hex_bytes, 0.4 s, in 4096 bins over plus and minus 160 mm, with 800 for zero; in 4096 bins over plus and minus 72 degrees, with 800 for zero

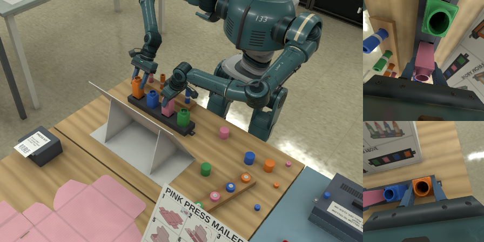R -151 1095 1345, -32 86 -40, -78 1 63, 40. L -13 1098 1236, -27 94 22, -63 0 -77, 40. Base. Camera 2050, 3 70 71, 100 -4 0

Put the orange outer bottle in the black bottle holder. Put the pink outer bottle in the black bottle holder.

75E80490B80D808802FFF86B7FF922800800800BA9800800800
